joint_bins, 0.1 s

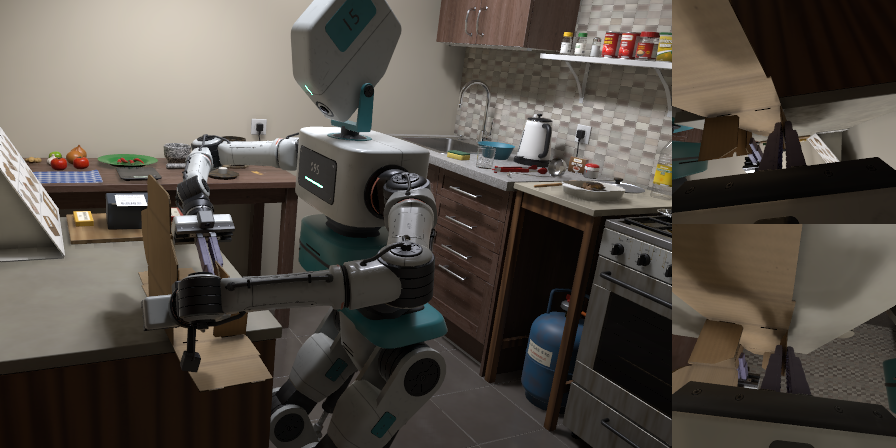R joints 81 46 -95 119 109 -30 143, 376 48 889, -1 85 -53, -100 -2 -1, 8. L joints 75 61 -82 78 143 -73 94, 502 221 890, 0 -85 -53, 100 0 -1, 6. Torso joints 278. Base. Camera 697 1237 1385, -43 -86 -28, -90 42 9

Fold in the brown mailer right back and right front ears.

128 128 128 129 128 128 128 96 128 128 128 128 128 128 128 0 128 128 128 128
